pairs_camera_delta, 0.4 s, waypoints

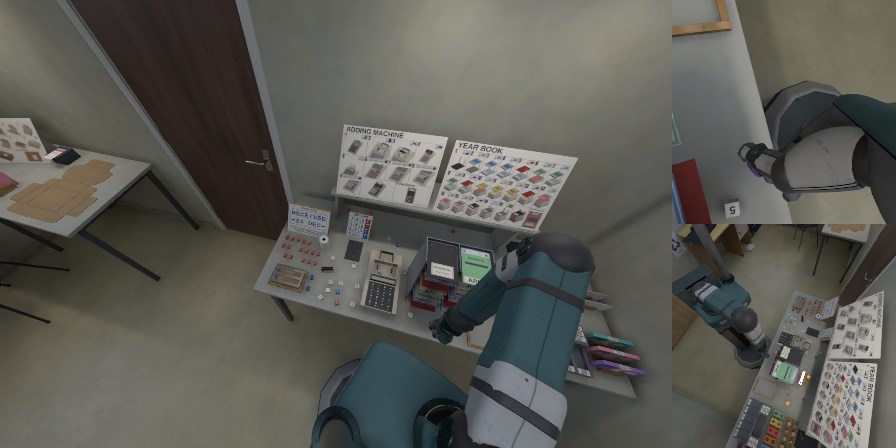R 380 395 889, -19 1 98, 25 97 4, 0, tips 49 49 118, 21 48 122, 6 38 106. Base. Camera 1078, 0 -59 -81

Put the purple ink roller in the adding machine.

position x=-7 y=-58 z=-106 rotation rx=+0.1 ry=-19.3 rz=-26.6 thumb thumb_x=-1 thumb_y=+0 thumb_z=+0 index index_x=+0 index_y=+0 index_z=-1 middle middle_x=+0 middle_y=+0 middle_z=+0
